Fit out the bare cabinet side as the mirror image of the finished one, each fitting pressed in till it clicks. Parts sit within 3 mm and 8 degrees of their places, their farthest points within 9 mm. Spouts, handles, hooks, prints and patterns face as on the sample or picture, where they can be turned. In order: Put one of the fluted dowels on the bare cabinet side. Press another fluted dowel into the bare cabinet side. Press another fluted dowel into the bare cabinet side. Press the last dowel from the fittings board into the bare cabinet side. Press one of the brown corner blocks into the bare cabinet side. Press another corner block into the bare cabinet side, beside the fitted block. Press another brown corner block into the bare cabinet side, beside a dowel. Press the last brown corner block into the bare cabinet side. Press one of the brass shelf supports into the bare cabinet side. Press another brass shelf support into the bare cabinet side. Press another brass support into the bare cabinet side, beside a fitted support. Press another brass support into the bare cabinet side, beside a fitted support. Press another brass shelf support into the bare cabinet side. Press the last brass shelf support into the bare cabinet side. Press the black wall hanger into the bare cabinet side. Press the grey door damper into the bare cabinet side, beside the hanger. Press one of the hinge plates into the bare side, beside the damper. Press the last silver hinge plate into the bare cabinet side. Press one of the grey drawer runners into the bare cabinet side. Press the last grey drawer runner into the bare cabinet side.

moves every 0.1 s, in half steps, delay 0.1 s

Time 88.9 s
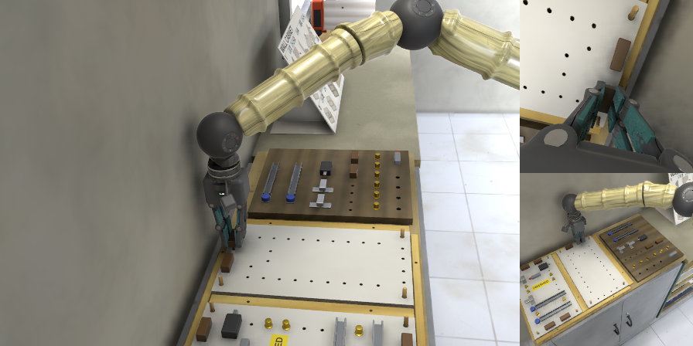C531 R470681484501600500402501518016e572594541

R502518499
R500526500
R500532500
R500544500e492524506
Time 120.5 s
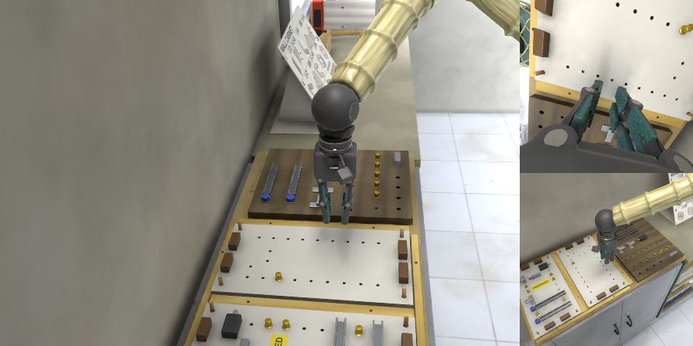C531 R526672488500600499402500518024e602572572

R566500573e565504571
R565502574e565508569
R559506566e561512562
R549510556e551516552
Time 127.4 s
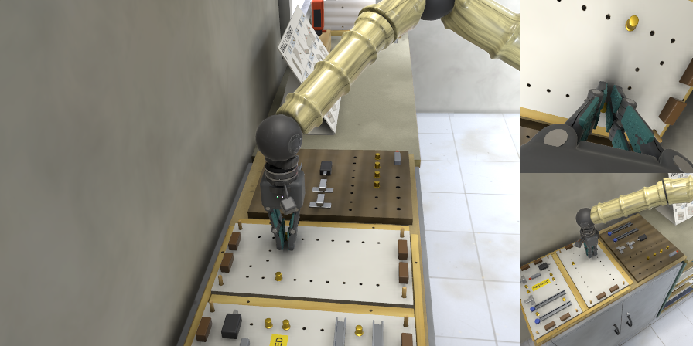C531 R498683482501600500402501518010e583583555

R500494500500500500510
R500494500500500500509
hold
hold
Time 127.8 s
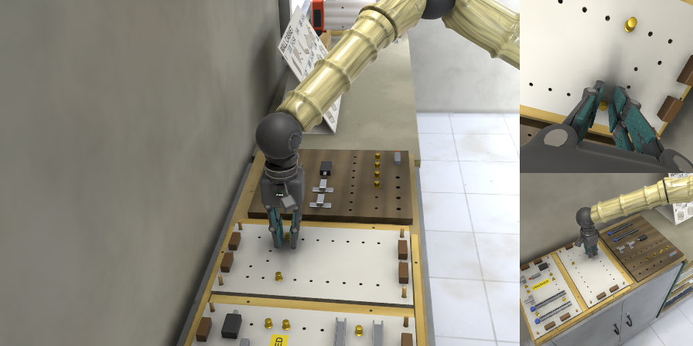C531 R498682482501600499402501518019e583583556

R502500499
R502486499
R503472500
R505462504
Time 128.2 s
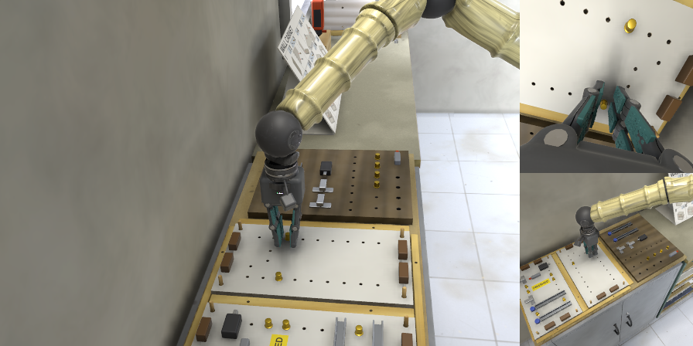C531 R498680482501600499402501518019e584582555

R512462509500500500505
R529468523e528484531
R548480539e537486550
R565488554e550484565
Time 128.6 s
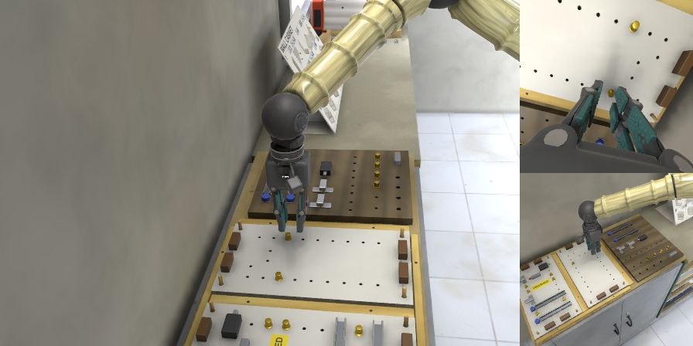C531 R503673485501600500402501518024e588578559

R576494563e561484572
R581496567e566488576
R584498567e569492576
R585500569e572496574
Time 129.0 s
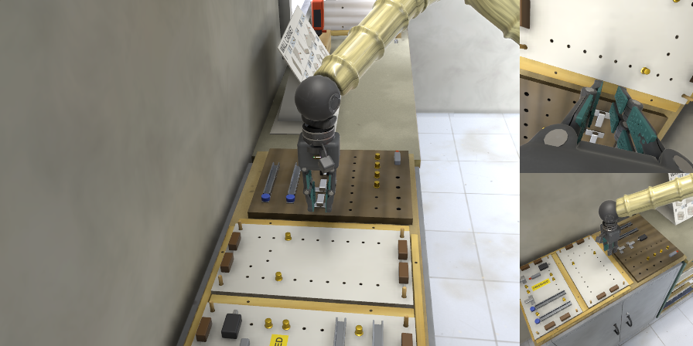C531 R520672499500600499402500518024e601575574

R583500568e573502573
R583502568e576508573
R581504567e577512570
R574506560e571516562
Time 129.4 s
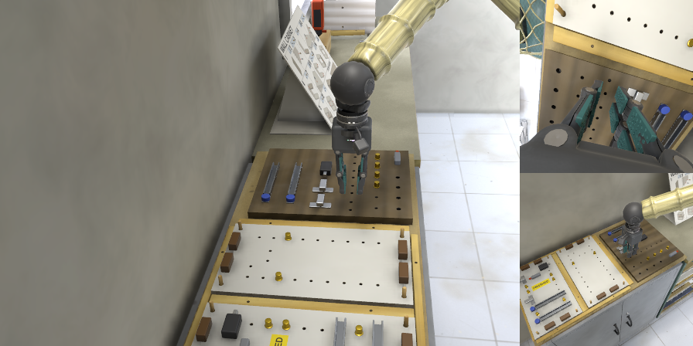C531 R538672514500600499402500518024e618575591

R562508551e559520553
R546510536e543518538
R531514525e525514524
R517514513e511510512
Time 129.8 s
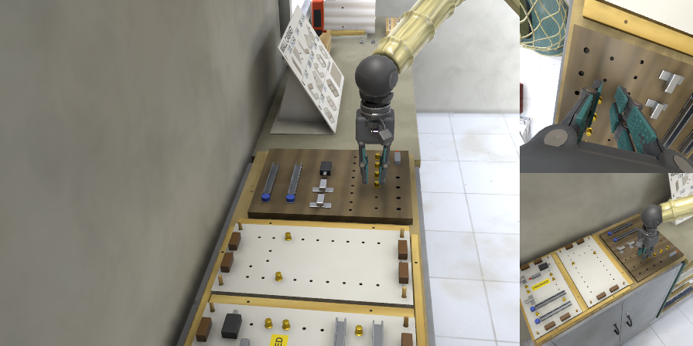C531 R550674524500600499402500518024e632579603

R508512504e502504503
R503506500502502499500e498502501
R500500500
hold
